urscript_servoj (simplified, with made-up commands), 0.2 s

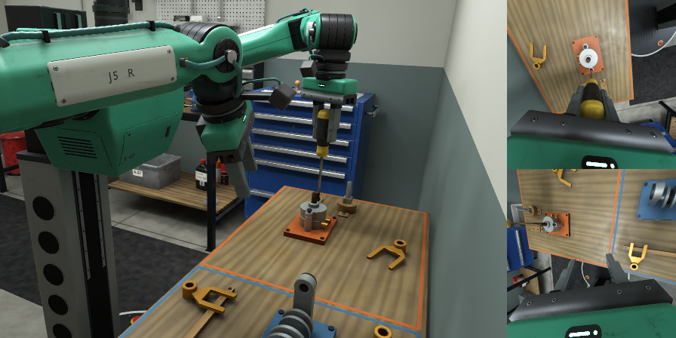R joints 99 71 -86 131 104 -73 56, 448 -232 193, 16 39 -91, 11 -92 -38, 52. L joints 110 24 -98 101 -72 88 133, 538 42 210, 0 1 -100, -85 53 0, 29. Torso joints 606. Base. Camera 616 -777 398, -26 91 -32, 96 29 4
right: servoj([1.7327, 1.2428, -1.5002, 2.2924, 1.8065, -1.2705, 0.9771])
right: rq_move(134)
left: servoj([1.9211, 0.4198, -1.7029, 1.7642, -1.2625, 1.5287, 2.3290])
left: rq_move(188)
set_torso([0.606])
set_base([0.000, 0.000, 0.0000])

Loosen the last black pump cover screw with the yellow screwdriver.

left: servoj([1.9242, 0.4202, -1.6869, 1.7606, -1.2568, 1.5460, 2.2608])
left: rq_move(255)
